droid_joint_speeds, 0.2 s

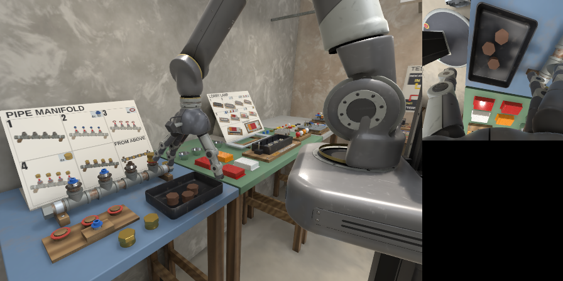R joints 6 13 5 130 -13 44 -5, 454 -4 947, 0 0 -100, 100 -8 0, 152, tips 0 -91 176, 30 123 158, 0 90 179, -30 121 160. Torso joints 758. Base. Camera 119 510 1199, 45 -85 -27, -88 -47 -1

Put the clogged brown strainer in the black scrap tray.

[-0.02, -0.03, 0.01, -0.10, -0.04, 0.15, -0.02, 0.06, 0.000, 0.066, 0.000, 0.000, 0.000, 0.000, 0.000, -0.057, -0.004, 0.000, 0.000, 0.000, 0.000, 0.000, 0.000, 0.00]
